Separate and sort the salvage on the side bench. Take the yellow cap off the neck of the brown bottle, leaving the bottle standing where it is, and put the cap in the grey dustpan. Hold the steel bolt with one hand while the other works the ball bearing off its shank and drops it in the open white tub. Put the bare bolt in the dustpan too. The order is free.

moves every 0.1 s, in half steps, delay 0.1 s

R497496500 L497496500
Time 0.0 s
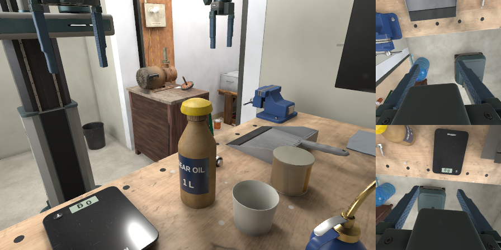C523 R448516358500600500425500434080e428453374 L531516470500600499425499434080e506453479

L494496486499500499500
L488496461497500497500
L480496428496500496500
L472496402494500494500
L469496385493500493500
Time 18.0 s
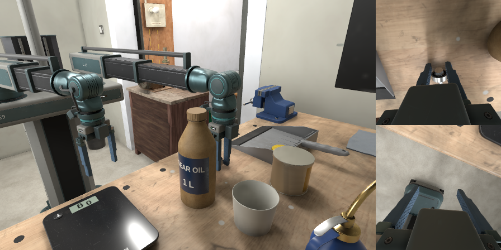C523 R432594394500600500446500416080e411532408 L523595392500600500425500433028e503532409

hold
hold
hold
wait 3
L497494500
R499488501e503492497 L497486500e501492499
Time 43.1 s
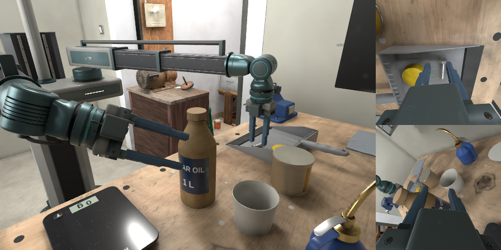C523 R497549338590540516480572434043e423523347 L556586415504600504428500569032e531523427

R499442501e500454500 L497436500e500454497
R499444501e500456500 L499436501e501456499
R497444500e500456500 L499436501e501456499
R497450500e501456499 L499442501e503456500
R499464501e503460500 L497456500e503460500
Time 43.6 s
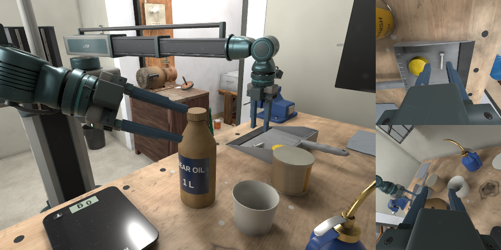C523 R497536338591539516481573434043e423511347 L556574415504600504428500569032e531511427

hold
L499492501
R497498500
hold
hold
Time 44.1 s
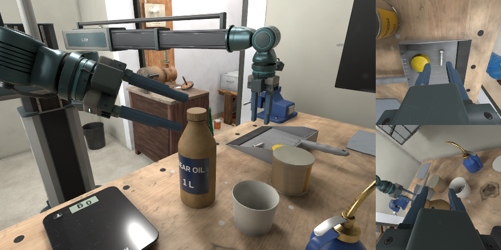C523 R497532338590540516480572434043e424506347 L556569415504600503428500569032e531506427

hold
hold
hold
hold
hold
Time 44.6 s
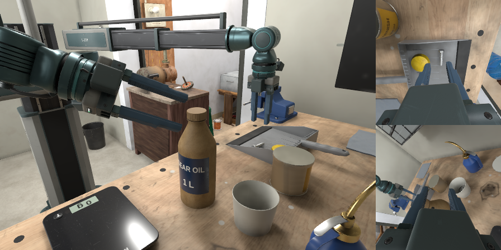C523 R497532338590540516480572434043e424506347 L556569416504600503428500569032e531506427

hold
hold
hold
hold
hold
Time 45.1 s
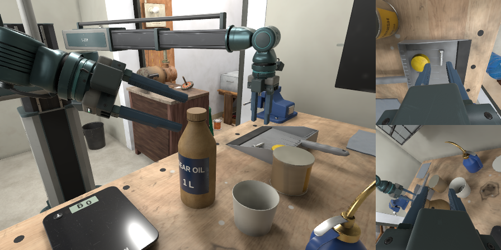C523 R497532338590540516480572434043e424506347 L556569416504600503428500569032e531506427

done
